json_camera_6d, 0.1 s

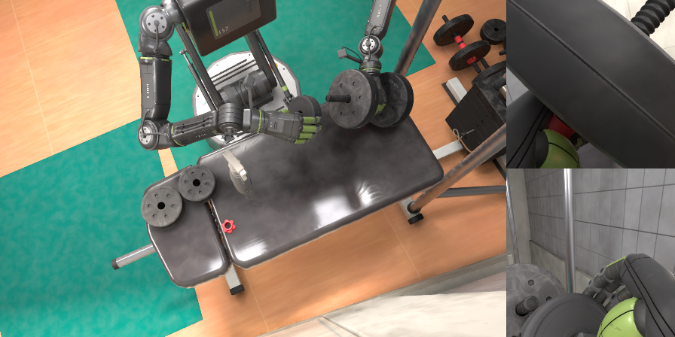R 157 -137 1116, 72 -16 67, 67 36 -64, 37, tips 14 19 124, 21 71 125, 4 71 125, -13 67 121, -27 68 110. L 326 -150 1257, -24 83 50, -24 -55 80, 18, tips 9 -5 126, 21 -38 68, 6 -38 70, -8 -27 68, -19 -29 69. Base. Camera 1268, -10 -31 -95
{"right": {"position": [0.157, -0.137, 1.116], "rotation": [0.144, -0.918, -0.369, 0.674, 0.364, -0.643], "gripper": 0.037, "thumb": [0.014, 0.019, 0.124], "index": [0.021, 0.071, 0.125], "middle": [0.004, 0.071, 0.125], "ring": [-0.013, 0.067, 0.121], "little": [-0.027, 0.068, 0.110]}, "left": {"position": [0.326, -0.150, 1.257], "rotation": [-0.940, -0.070, -0.333, -0.241, -0.553, 0.797], "gripper": 0.018, "thumb": [0.009, -0.005, 0.126], "index": [0.021, -0.038, 0.068], "middle": [0.006, -0.038, 0.070], "ring": [-0.008, -0.027, 0.068], "little": [-0.019, -0.029, 0.069]}, "base": [0.000, 0.000, 0.000]}

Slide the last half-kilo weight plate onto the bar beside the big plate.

{"right": {"position": [0.173, -0.158, 1.098], "rotation": [0.202, -0.920, -0.335, 0.715, 0.372, -0.592], "gripper": 0.022, "thumb": [0.021, 0.064, 0.106], "index": [0.020, 0.046, 0.117], "middle": [0.004, 0.058, 0.121], "ring": [-0.013, 0.063, 0.120], "little": [-0.027, 0.068, 0.110]}, "left": {"position": [0.330, -0.153, 1.258], "rotation": [-0.948, -0.055, -0.313, -0.227, -0.569, 0.790], "gripper": 0.018, "thumb": [0.009, -0.006, 0.126], "index": [0.021, -0.039, 0.060], "middle": [0.006, -0.038, 0.068], "ring": [-0.009, -0.028, 0.066], "little": [-0.017, -0.030, 0.065]}, "base": [0.000, 0.000, 0.000]}
